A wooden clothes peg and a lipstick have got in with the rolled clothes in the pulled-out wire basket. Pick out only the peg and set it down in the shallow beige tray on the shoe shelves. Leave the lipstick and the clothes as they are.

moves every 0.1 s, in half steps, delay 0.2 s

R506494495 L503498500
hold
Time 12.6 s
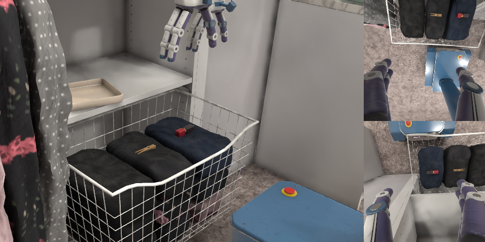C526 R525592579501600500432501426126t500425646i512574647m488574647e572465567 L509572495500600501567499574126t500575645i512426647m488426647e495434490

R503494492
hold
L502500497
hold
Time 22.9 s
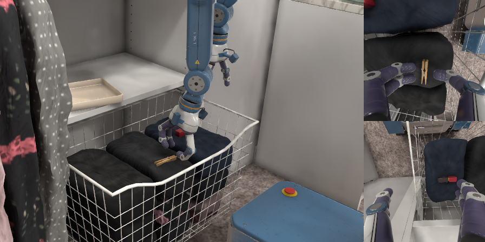C526 R531631586500600500432500426126t500425646i512574647m488574647e570499570 L503660531477597505563518424031t500525629i512476631m488476631e521522520

hold
hold
L505498486
L505504484500502500500
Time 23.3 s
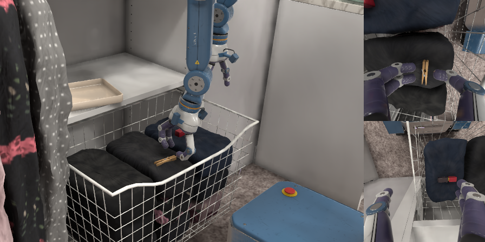C526 R531631586500600500432500426126t500425646i512574647m488574647e570499570 L503660531477597504563518424031t500525629i512476631m488476631e521522520

L503512482
L503518482500502497500
L505518484
L507514488500500500500
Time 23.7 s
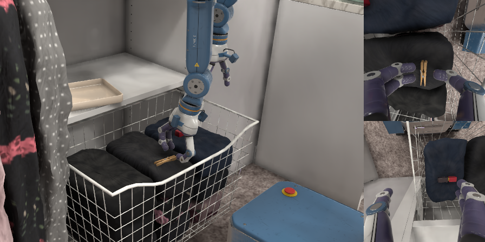C526 R531631586500600500432500426126t500425646i512574647m488574647e570499570 L503662530477597505562518424031t500525629i512476631m488476631e521524519

L507508488
L506502489
hold
hold
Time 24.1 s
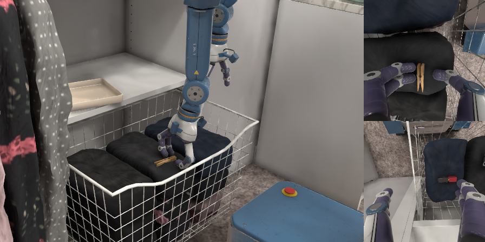C526 R531631586500600500432500426126t500425646i512574647m488574647e570499570 L503666530478598504562517424031t500524629i512476631m488476631e521528517

Lt500500501
L507492488
hold
hold
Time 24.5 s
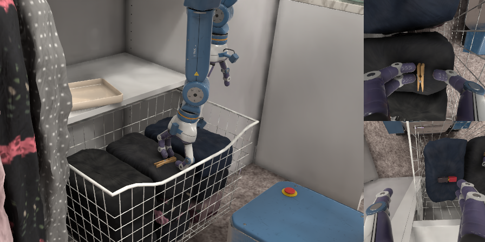C526 R531631586500600500432500426126t500425646i512574647m488574647e570499570 L503667530478598504562517424031t500524629i512476631m488476631e522529517

Lt500496500i500505500m500505500
hold
Lt500496500i500505500m500505500
Lt500497500i500505500m500505500
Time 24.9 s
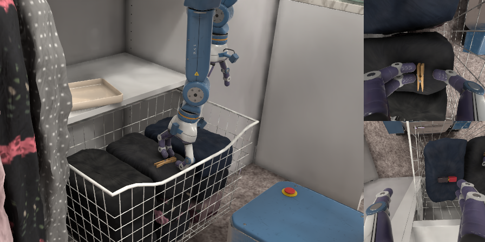C526 R531631586500600500432500426126t500425646i512574647m488574647e570499570 L503667530478598504562517424029t500523630i512477631m488477631e522529517

Li500505500m500505500
Lt500497500i500505500m500505500
Lt500497500i500505500m500505500
Lt500496500i500505500m500505500
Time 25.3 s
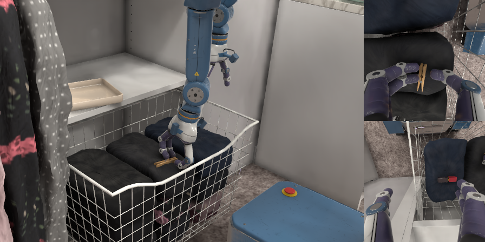C526 R531631586500600500432500426126t500425646i512574647m488574647e570499570 L503667530478598504562517424018t500519630i512484631m488484631e522529517

Lt500496500i500505500m500505500
Lt500496500i500505500m500505500
Lt500500499i500501499m500501499
Lt500498498i500502498m500502498
